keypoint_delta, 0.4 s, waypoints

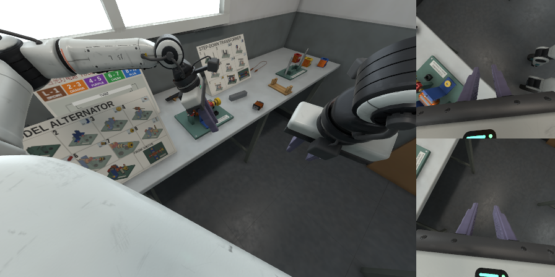R 243 301 208, 25 91 34, 82 0 -58, 38. L 22 350 359, 43 90 -1, -2 0 -100, 30. Base. Head 25 50. Camera 543, 0 77 64, 100 0 0

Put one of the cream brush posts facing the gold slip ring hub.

R500500499499500501499500501 L499500499500500500500500500 B376490599
